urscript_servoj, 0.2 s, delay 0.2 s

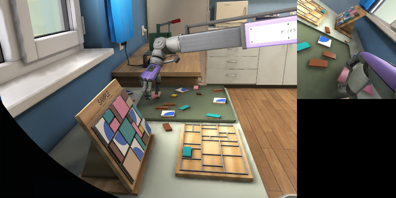R joints 24 82 238 37 -79 -89, 744 -192 823, 0 0 -100, 52 85 0, 47, tips 16 17 122, 23 79 123, 7 78 123, -8 28 66, -17 31 58. Torso joints 630. Base. Camera 654 938 1205, 9 -94 -33, -100 -8 -4
servoj([0.4260, 1.4239, 0.238, 0.6538, -1.3741, -1.5616])
rq_move(127)
set_thumb([0.016, 0.017, 0.122])
set_index([0.023, 0.079, 0.123])
set_middle([0.007, 0.078, 0.123])
set_ring([-0.008, 0.028, 0.066])
set_little([-0.017, 0.031, 0.058])
set_torso([0.630])
set_base([0.000, 0.000, 0.0000])

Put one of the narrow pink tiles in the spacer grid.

servoj([0.4255, 1.4335, 0.238, 0.6527, -1.3826, -1.5553])
rq_move(167)
set_thumb([0.016, 0.028, 0.120])
set_index([0.024, 0.077, 0.122])
set_middle([0.006, 0.069, 0.121])
set_ring([-0.009, 0.029, 0.062])
set_little([-0.016, 0.031, 0.058])
